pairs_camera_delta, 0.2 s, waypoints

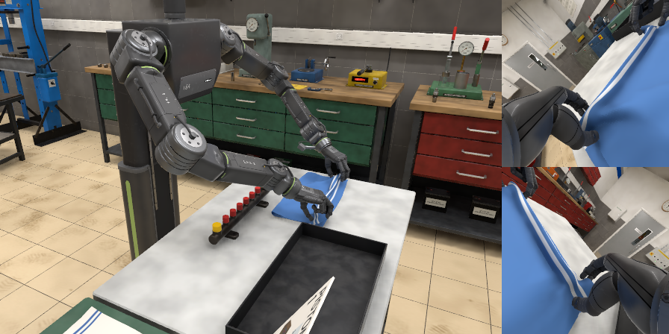R 200 145 1141, 28 88 38, 96 -27 -10, 33, tips 13 18 104, 20 63 106, 5 63 105, -8 34 53, -18 33 49. L 313 39 1390, 19 97 18, -63 -2 78, 34, tips 12 -17 104, 20 -64 105, 5 -64 105, -8 -34 53, -18 -33 49. Base. Camera 603, 1 -92 -40

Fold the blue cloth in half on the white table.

R: position x=+6 y=+2 z=+1 rotation rx=+0.0 ry=-0.2 rz=-0.4 grip=+8 thumb thumb_x=-1 thumb_y=-8 thumb_z=+0 index index_x=+0 index_y=+1 index_z=+0 middle middle_x=+0 middle_y=+1 middle_z=+0 ring ring_x=+0 ring_y=+0 ring_z=+2 little little_x=+0 little_y=+0 little_z=+1 | L: position x=+4 y=+2 z=-4 rotation rx=-0.5 ry=+0.1 rz=-0.1 grip=+5 thumb thumb_x=+0 thumb_y=+4 thumb_z=+1 index index_x=-1 index_y=-1 index_z=+0 middle middle_x=+0 middle_y=-1 middle_z=+0 ring ring_x=+0 ring_y=+0 ring_z=+2 little little_x=+1 little_y=+0 little_z=+0 | base forward=+0 left=+0 turn_left=+0.0
